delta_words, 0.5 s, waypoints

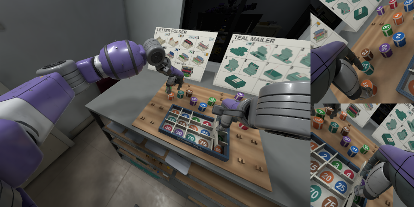R 222 303 207, 2 100 3, 37 -4 93, 12, tips 15 28 124, 15 67 125, 7 45 63, -10 43 56. L 96 319 423, 2 100 -1, -85 1 -53, 29, tips 15 -17 124, 15 -78 126, 6 -44 74, -10 -40 66. Base. Camera 399, 0 70 71, 100 0 0

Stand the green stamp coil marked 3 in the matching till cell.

R left 38 down 11 away 19 cw 5 close 12t500509497i501490497r500500500 L left 16 down 8 away 67 tipaway 1 cw 14 tipleft 1 open 1t500500501i500500500m500500500r500500500 B500500500
